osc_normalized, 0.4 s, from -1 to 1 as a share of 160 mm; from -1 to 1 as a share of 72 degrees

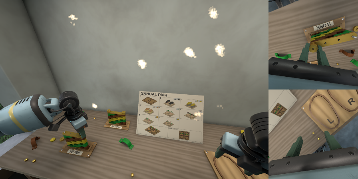R 425 -299 180, 23 -13 -96, -52 -86 -1, 66. L 472 343 134, 1 -1 -100, 50 87 0, 23. Base. Camera 193 15 551, 89 15 -43, 16 -99 0

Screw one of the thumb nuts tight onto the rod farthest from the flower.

[0.000, 0.000, 0.000, 0.000, 0.000, 0.000, -0.21, 0.000, 0.000, 0.000, -0.007, -0.001, 0.317, 0.39, 0.000, 0.000, 0.000]
